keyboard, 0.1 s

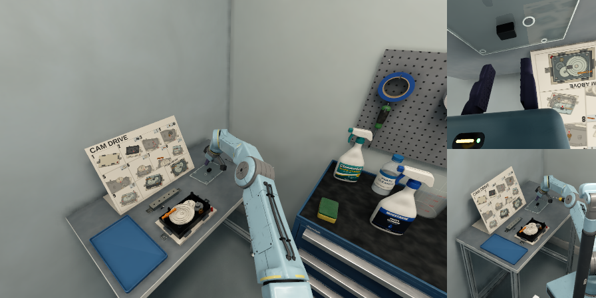R -84 615 844, -38 88 28, -60 0 -80, 37. Base. Camera 683, 0 53 85, 100 0 0

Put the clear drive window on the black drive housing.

> f5
